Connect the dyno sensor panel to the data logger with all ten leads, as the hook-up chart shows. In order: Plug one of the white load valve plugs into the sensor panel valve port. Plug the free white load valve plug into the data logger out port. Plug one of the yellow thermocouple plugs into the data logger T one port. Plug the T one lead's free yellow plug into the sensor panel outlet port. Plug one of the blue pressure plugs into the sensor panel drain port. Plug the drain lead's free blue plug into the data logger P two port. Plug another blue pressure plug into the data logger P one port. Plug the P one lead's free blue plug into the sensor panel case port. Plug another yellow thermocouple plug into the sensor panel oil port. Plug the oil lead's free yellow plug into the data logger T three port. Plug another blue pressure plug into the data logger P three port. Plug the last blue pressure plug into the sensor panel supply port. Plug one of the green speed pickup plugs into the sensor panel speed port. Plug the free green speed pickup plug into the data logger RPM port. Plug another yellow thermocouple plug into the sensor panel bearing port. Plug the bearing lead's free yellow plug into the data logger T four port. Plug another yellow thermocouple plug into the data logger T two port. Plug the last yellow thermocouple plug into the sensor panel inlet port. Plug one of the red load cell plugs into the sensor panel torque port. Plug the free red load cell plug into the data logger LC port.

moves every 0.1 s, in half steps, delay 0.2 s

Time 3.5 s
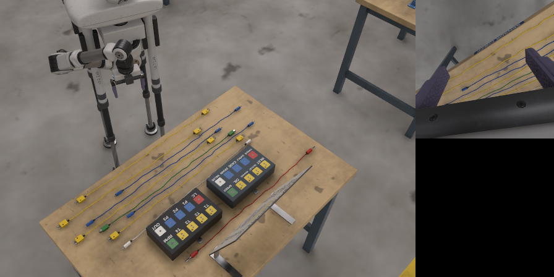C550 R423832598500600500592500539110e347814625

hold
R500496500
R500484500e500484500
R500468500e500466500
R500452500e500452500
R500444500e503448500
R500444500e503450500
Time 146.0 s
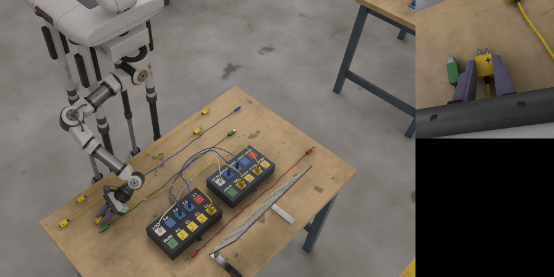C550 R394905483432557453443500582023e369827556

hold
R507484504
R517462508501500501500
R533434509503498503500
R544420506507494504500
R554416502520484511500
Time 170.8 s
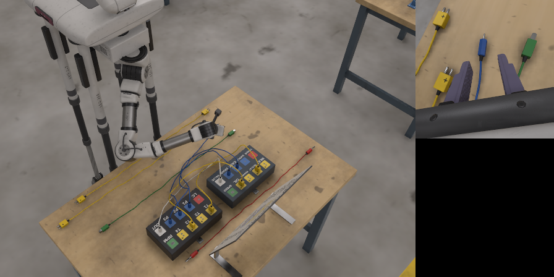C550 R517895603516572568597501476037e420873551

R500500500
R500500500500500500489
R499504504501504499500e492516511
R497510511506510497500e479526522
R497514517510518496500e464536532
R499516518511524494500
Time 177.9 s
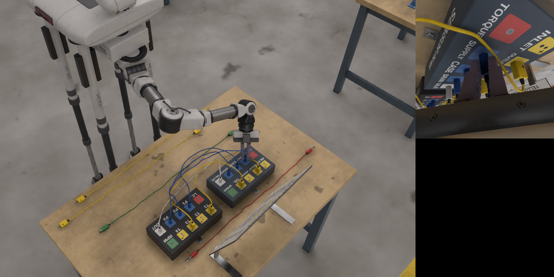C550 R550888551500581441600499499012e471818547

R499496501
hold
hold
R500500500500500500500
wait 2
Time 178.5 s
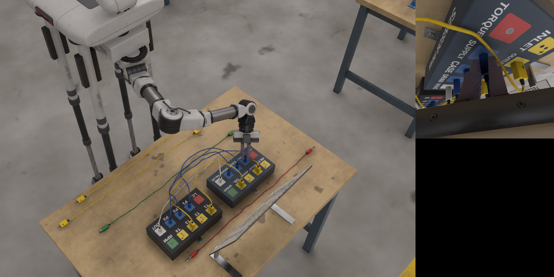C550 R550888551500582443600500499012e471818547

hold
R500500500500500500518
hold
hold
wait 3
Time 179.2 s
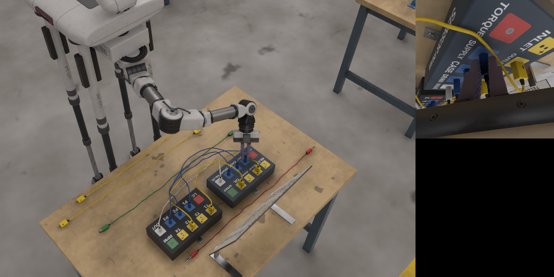C550 R550888551500582442600500499017e471818547

R500494503
R499480510501500501500
R499462518
R500444525
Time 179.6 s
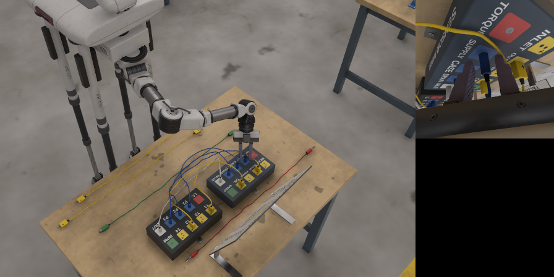C550 R550888551500582443600500499030e471818547

R499430533504498499500
R496422541515496496500
R491426547532494490508
R482440550549490484500e434510467
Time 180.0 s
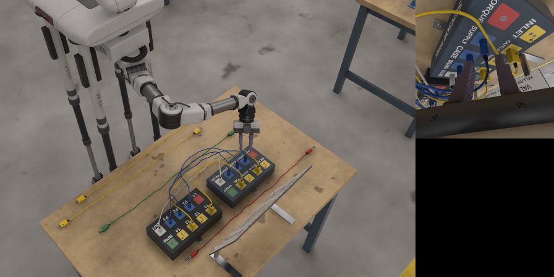C550 R550876557500583445600499500030e471813548

R478458551561486481500
R474476550568486479500
R472488551568488479500
R470498551569494478500
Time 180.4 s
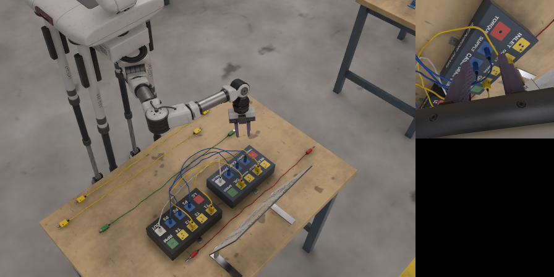C550 R547865566511595471599490504038e459813542

R471506550570498479500
R472514546572504483500
R474520544572506486500
R475526540571508491500
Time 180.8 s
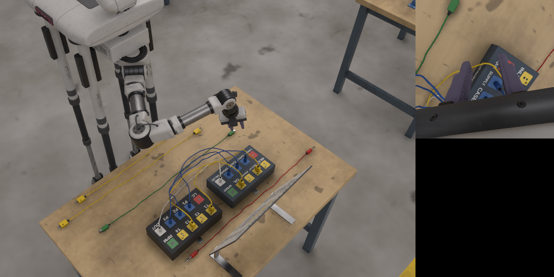C550 R541864576526595517596473501038e443829537

R476532539571510496500
R478540537569514503500
R479554538562518510500
R482574536544524523500
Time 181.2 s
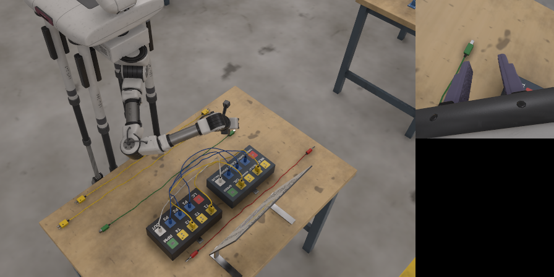C550 R536870586535571562594473478038e431853541

R488586536526524531500
R495586531513520527500e485542527
R500572525507512515500
R504552518
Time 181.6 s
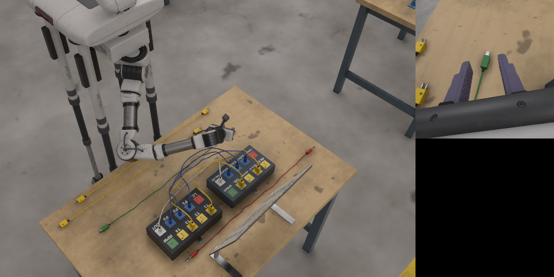C550 R533885593536557574591496459038e423870549

R504532513500502503500
R503516508
hold
hold
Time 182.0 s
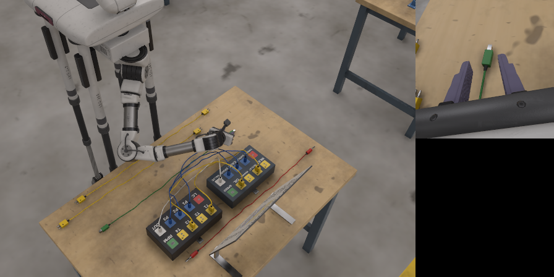C550 R533894596536557574589501455038e423876553

hold
R499506504500508500490
R499514510497518500500
R502522516497528500500
R506524514499532499500
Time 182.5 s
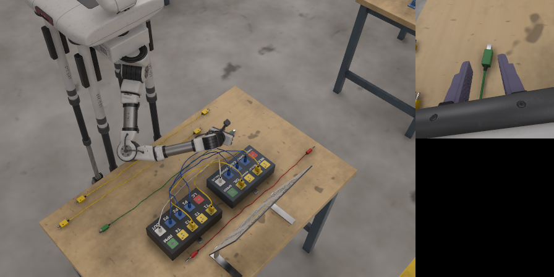C550 R533895597539557572588501452038e422876553

R510526515501536499500
R512526517501534499500
R513524518500524500500
R513524515500512500500
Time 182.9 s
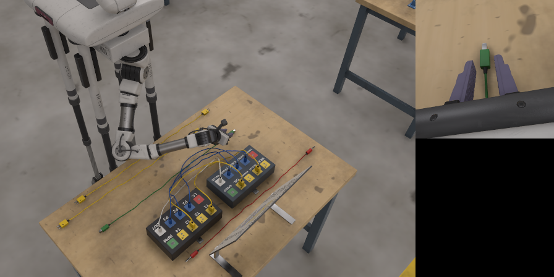C550 R535900601554558561575500433028e415881558

R511518511
R509514508
R506510506
R504508507
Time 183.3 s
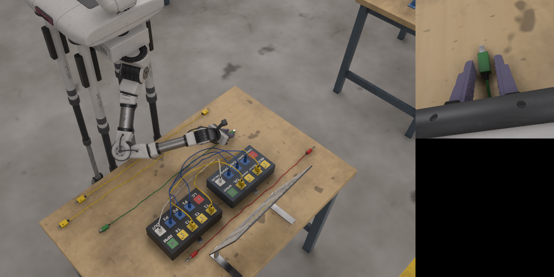C550 R537904603559557557569500428028e413885561

hold
R501502501
R501502501500500500472
hold
hold
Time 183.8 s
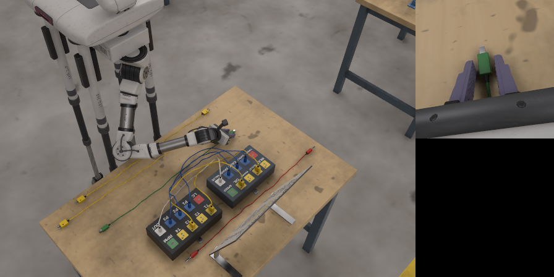C550 R538905604559557557569500428028e414885561

hold
hold
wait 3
R496482493
R490458485e494488489
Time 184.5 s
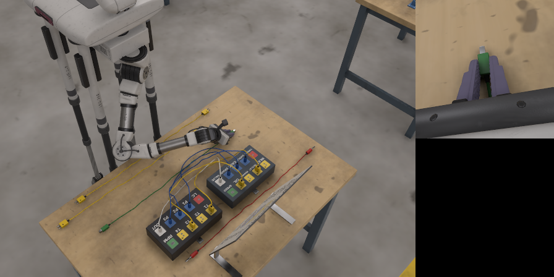C550 R538905604559557557569500428015e414885561

R485430472499500501500e497476477
R485414466496500504500
R489402453489498511500
R492396442480498520500
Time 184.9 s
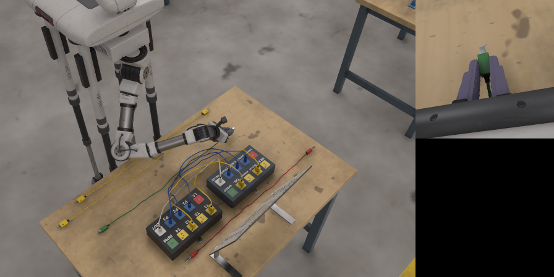C550 R536896601559558556569500428015e413883559

R495398431472500529500
R498402422468500533500
R502410415465500536500
R503418408462500539500
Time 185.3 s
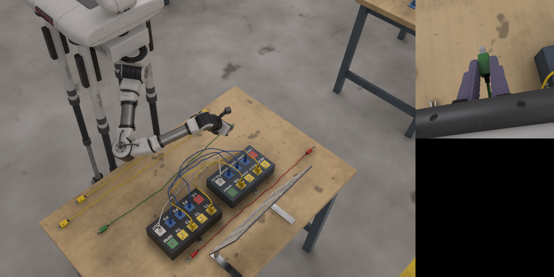C550 R534876588549574546569500428015e420863545

R504430404461500540500
R506436397460500542500
R507446390460500542500
R507454384458500540500
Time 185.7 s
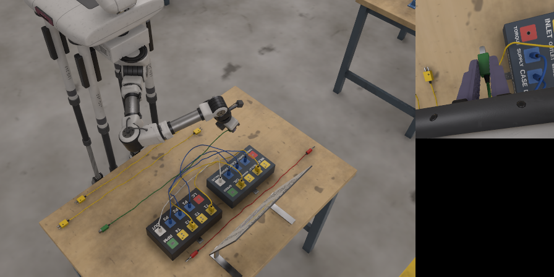C550 R535860569526593525569500428015e433833536

R508468380458500540500e570390526
R510478375458500543500e573388537
R512490370460500542500e577408544
R512504367460500539500e581450543
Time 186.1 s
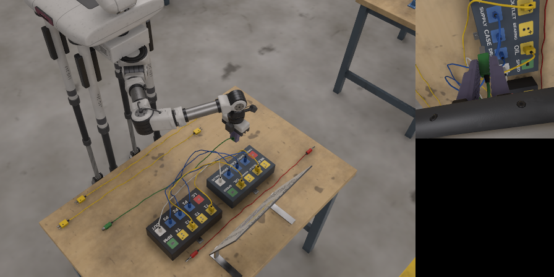C550 R536851546498600497569500428015e447810539

R512526367462500536500
R512546373465498533500
R511570388472498529500
R509588411478498520500
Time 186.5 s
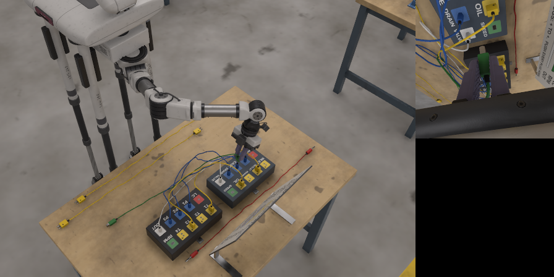C550 R539852521472592473569500428015e463798547

R505596441486500512500
R501594465
R498586484499498501500
R494574497
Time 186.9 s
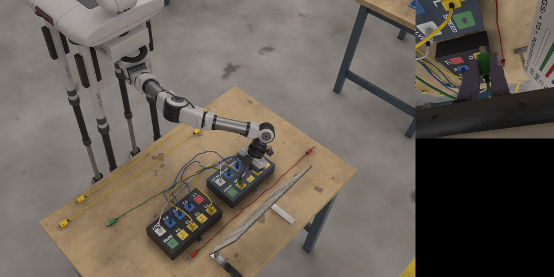C550 R541867505461584462569499428015e476808552

R483554514
R474536527
R471518530
R476504524
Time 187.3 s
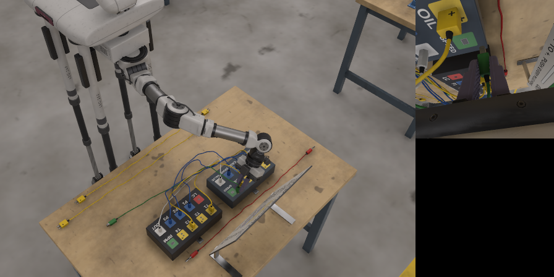C550 R538880506461584461570499428015e476815551

R486498514
hold
hold
hold
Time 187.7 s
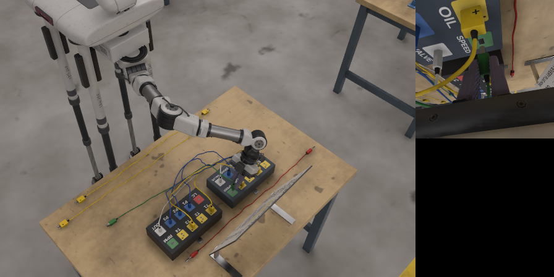C550 R535881510461584461570499428015e470813547

R499506499497502503500
R497512497496502507500
R497518497
R501518499
R500520497
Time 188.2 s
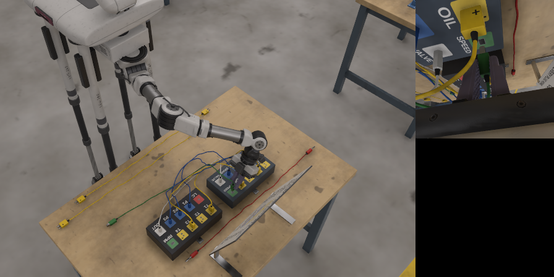C550 R534882510460583461569499428015e471814548

R500522500
R500524500
R499530499
R499530499
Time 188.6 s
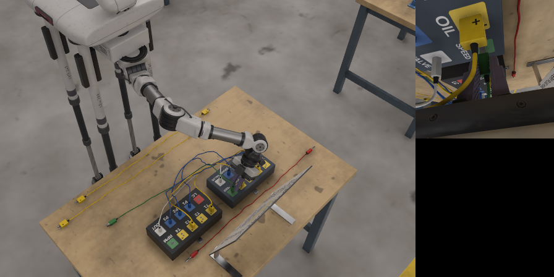C550 R534886510458582460569500428015e472816548

R499536499
R499528499
hold
R499518499
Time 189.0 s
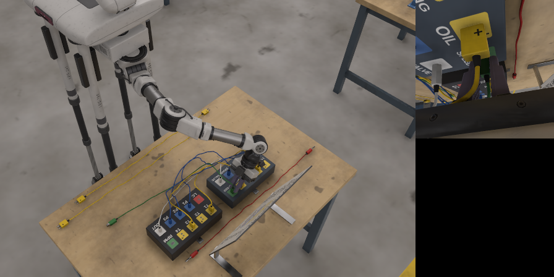C550 R534888510458581459569500428015e473818549

R499508499
R497504497
R499500499
R499498499
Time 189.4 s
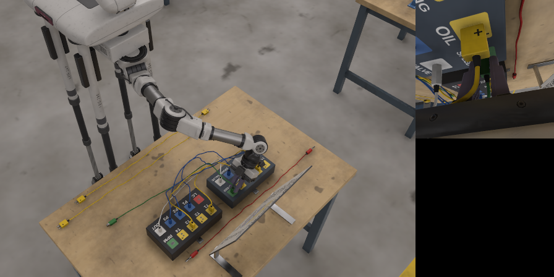C550 R534888510458581460569500428015e473817549

hold
hold
R499498499500500500516
hold
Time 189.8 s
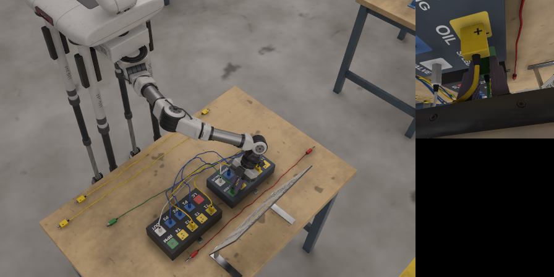C550 R534888510458582460569500428015e472817548

hold
hold
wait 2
R503494503
R507480507
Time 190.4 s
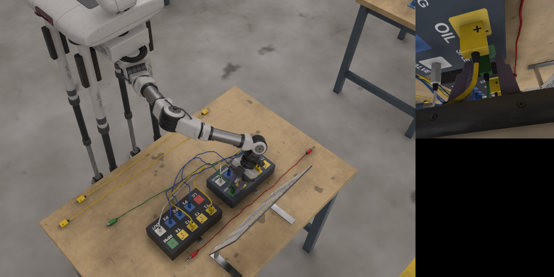C550 R534888510458582460569500428031e472817548

R513460513
R520442520
R523422525
R527404529
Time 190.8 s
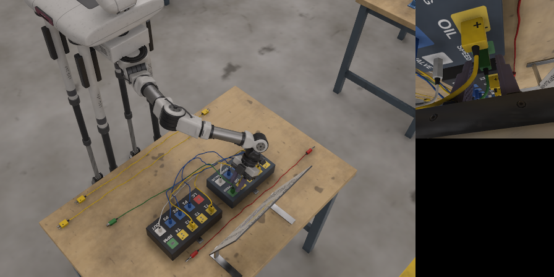C550 R535884511458582460569500428031e473815549

R513390527500500500497
R482386519499502499500e477420506
R445396505493510496500e443414492
R412416493484526490500
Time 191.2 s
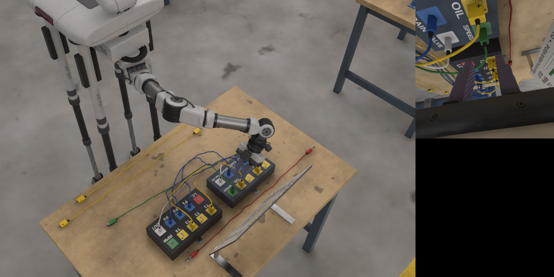C550 R540866516459582460569500428031e475806552

R398442484477538486500
R392460479473548482500
R395474479470550479500e406472479
R398482479469552478500e408480483
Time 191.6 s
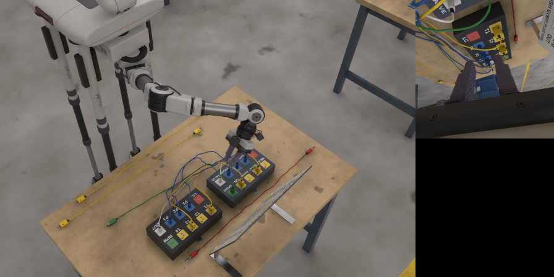C550 R525848516458581458558488419028e460791549

R404490479466552478500e416482488
R408496480464554476500
R411500480463554475500
R411504480464552474500
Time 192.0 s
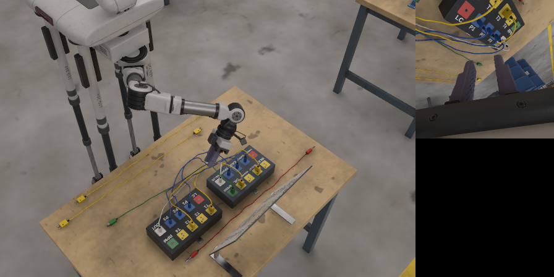C550 R505844511456578456524463410028e442785546

R413506480464552474500
R418510481463552472500
R421514481461550474500
R419516483461550474500e435510501
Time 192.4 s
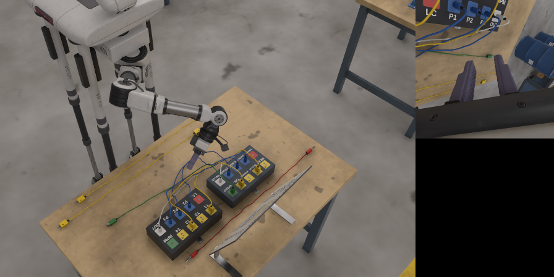C550 R487844508453574453484440422028e427781546

R421518481461550471500e434518500
R421522481460548469500e435516504
R423524481459548471500e441512506
R425528483459548471500
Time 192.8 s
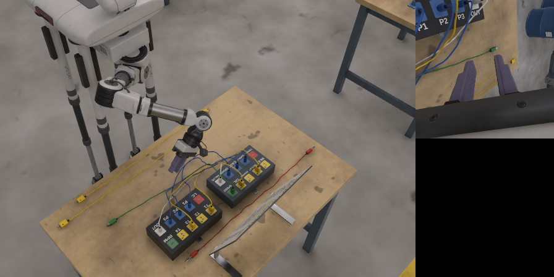C550 R473847505450571450453430447028e414783547

R425532480460546469500
R423536481460544469500
R423538481459544468500
R423544481459544468500
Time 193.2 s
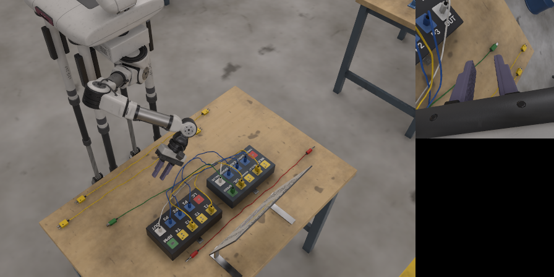C550 R456853500448567447424435493028e402785548

R423550478459544468500
R423556478459542468500
R425562480460540469500
R425572480460536469500
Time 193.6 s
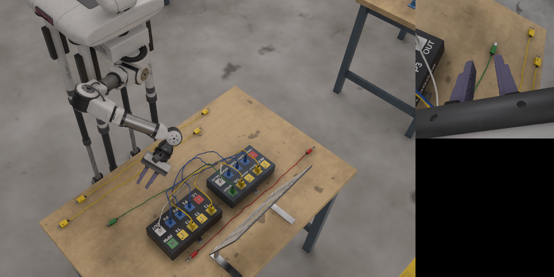C550 R442860497446563444416453528028e390792550

R428580477464534471500
R432588475469528475500
R443586475477520483500
R454580478489510492500
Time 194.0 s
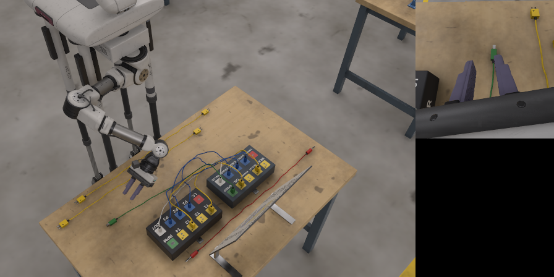C550 R425876492444559442423488562028e380803552

R470562482
R479546488
R489528492
hold
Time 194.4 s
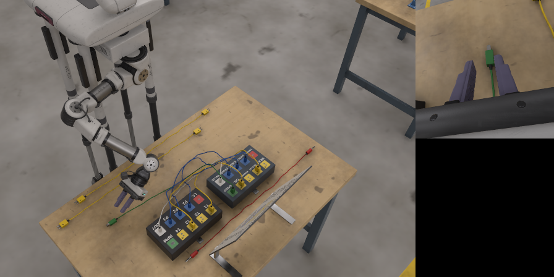C550 R416890488443557441428500570028e375814552

hold
hold
hold
R496510496500502500500
R490522490500504500500
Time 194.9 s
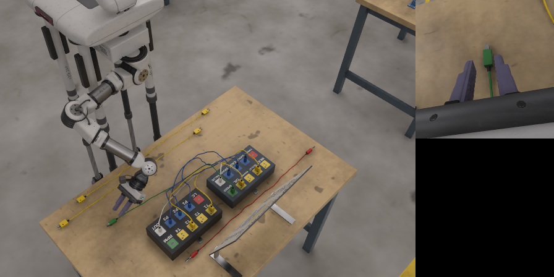C550 R414895487443557441428500570028e375816552

R483534483500508500500
R479536482500510500500
R480532483500508500500
R484524485
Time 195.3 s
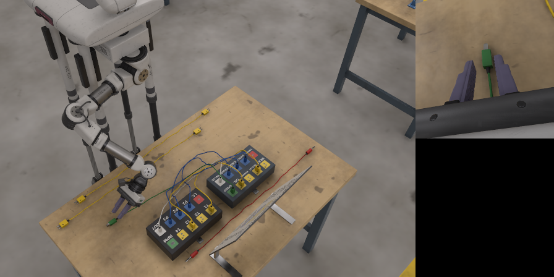C550 R412899485442557443430500572028e376819552

R489516489
R493512493
R494508494
R494506494
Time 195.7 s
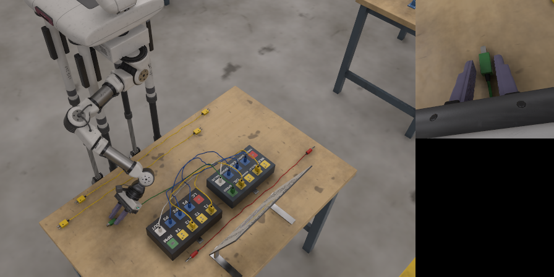C550 R409904482439557445433500574028e376823551

hold
R496504499500500500472
hold
hold
hold
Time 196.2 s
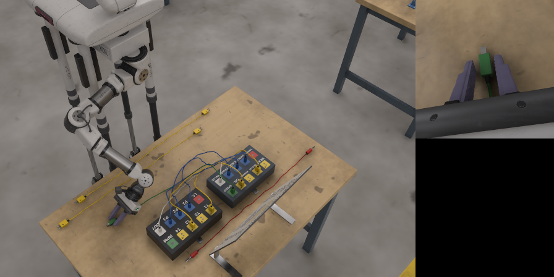C550 R408905481439557445433500574028e377823551

hold
R500504497500500500500
hold
hold
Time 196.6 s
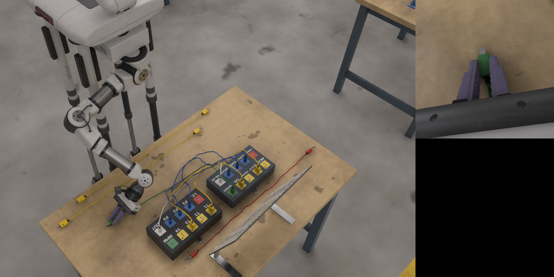C550 R408905481439557445433500574015e376823551

hold
R507482504
R516458507
R524430507503496503500
R530416507510492507500
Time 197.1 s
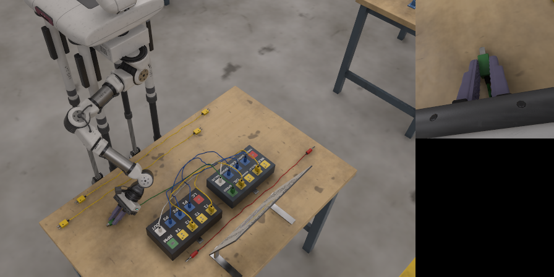C550 R408904481439557445433500574015e376823551

R537406499523480517500
R540406494534470525500
R541414490543462531500
R541424487546458530500
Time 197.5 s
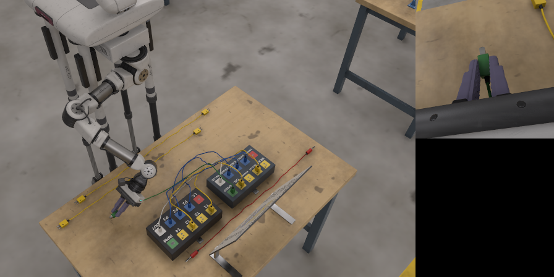C550 R414888482440558445428491569015e378812551

R542432482546456530500
R541438481546456530500e530456498
R541442478544454532500e524476495
R541448478546454530500e518494493
